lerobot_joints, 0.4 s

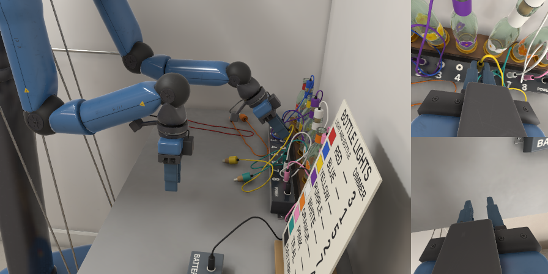R joints 6 0 114 0 -113 -6, 421 -252 127, 0 -1 -100, 0 -100 1, 30. L joints -14 20 75 -11 -55 17, 691 100 116, 66 0 -75, 0 -100 0, 12. Torso joints 737. Base. Camera 586 -1146 675, -9 90 -43, 99 12 3
{"right_j1.pos": 5.8, "right_j2.pos": -0.2, "right_j3.pos": 113.6, "right_j4.pos": -0.4, "right_j5.pos": -113.2, "right_j6.pos": -6.0, "right_grip.pos": 32, "left_j1.pos": -14.0, "left_j2.pos": 20.0, "left_j3.pos": 75.1, "left_j4.pos": -11.3, "left_j5.pos": -55.5, "left_j6.pos": 17.2, "left_grip.pos": 13, "t1.pos": 737.1, "forward.pos": 0.0, "left.pos": 0.0, "turn_left.pos": 0.0}

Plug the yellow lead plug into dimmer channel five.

{"right_j1.pos": 5.8, "right_j2.pos": -0.2, "right_j3.pos": 113.7, "right_j4.pos": -0.4, "right_j5.pos": -113.2, "right_j6.pos": -6.0, "right_grip.pos": 32, "left_j1.pos": -14.5, "left_j2.pos": 17.7, "left_j3.pos": 72.2, "left_j4.pos": -16.2, "left_j5.pos": -44.2, "left_j6.pos": 22.1, "left_grip.pos": 0, "t1.pos": 737.1, "forward.pos": 0.0, "left.pos": 0.1, "turn_left.pos": 0.0}
